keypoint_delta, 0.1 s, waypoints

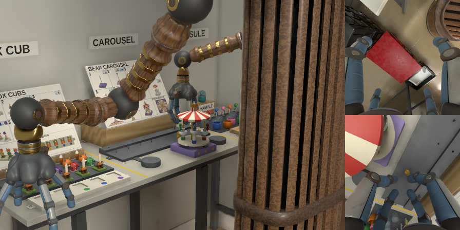R 50 585 2147, 1 100 -1, -45 1 89, 40, tips 0 -30 179, 30 0 179, 0 30 179, -30 1 179. L -372 587 1178, 0 100 0, 76 0 65, 195, tips 0 110 179, 110 0 179, 0 -110 179, -110 0 179. Base. Camera 1487, 0 25 97, 100 0 0

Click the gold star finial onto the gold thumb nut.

R481510493498500506502500498t500500500i500500500m500500500r500500500 L500500500501499500501500500 B500500500
